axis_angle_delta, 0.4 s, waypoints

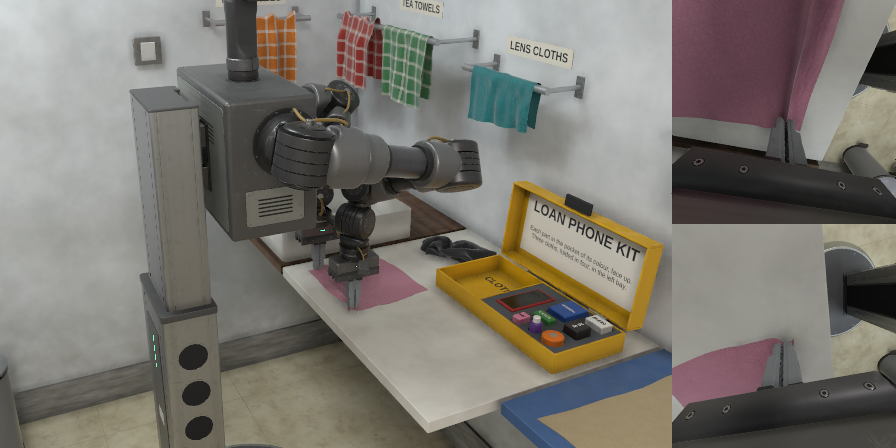R 286 -36 799, 0 1 -100, -100 -2 0, 2. L 293 184 797, -1 0 -100, -100 -1 1, 2. Base. Camera -403 -1389 1648, 39 83 -39, 90 -43 1

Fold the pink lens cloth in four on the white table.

right position: 1.8 0.1 2.6; rotation: -0.06 1.00 -0.02 1.9; gripper: 0.4
left position: 1.2 0.1 2.1; rotation: 0.11 0.99 0.00 2.0; gripper: 0.0
base: 0.0 0.0 0.0
